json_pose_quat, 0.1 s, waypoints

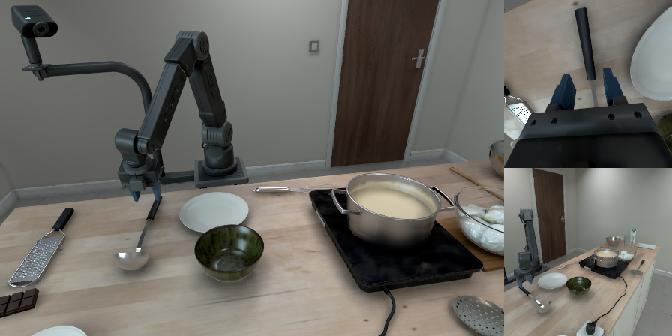R 255 -220 84, -26 3 -97, 10 100 0, 47. Camera 1042 -46 546, -88 14 -46, 17 99 -2
{"arm": {"position": [0.255, -0.220, 0.084], "rotation": [0.129, -0.049, -0.990, -0.007], "gripper": 0.047}}

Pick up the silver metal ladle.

{"arm": {"position": [0.254, -0.219, 0.081], "rotation": [0.127, -0.049, -0.991, -0.005]}}
